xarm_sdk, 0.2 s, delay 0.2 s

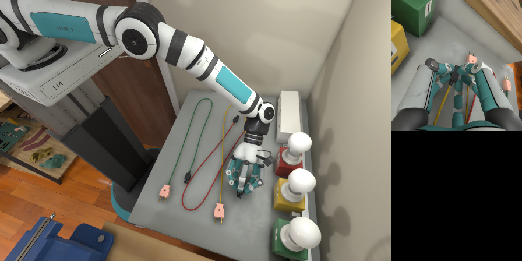R 697 21 50, 8 -80 -60, -96 9 -25, 24, tips 0 -21 145, 15 -5 143, 10 14 143, -9 20 145, -18 -10 145. Camera 743 -192 633, -40 48 -78, 86 48 -15
arm.set_servo_cartesian([697.3, 21.1, 50.1, -157.5, -49.7, -112.9])
arm.set_gripper_position(130)
arm.move_thumb(0.0, -21.1, 144.6)
arm.move_index(14.9, -4.9, 143.1)
arm.move_middle(10.1, 14.0, 143.4)
arm.move_ring(-9.0, 20.0, 145.2)
arm.move_little(-18.4, -10.4, 145.1)

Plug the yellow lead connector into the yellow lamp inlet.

arm.set_servo_cartesian([697.6, 20.5, 59.1, -157.6, -49.8, -112.9])
arm.set_gripper_position(110)
arm.move_thumb(0.0, -21.0, 144.6)
arm.move_index(15.0, -5.1, 143.0)
arm.move_middle(10.6, 14.3, 143.2)
arm.move_ring(-9.6, 13.8, 143.5)
arm.move_little(-15.3, -4.8, 143.0)
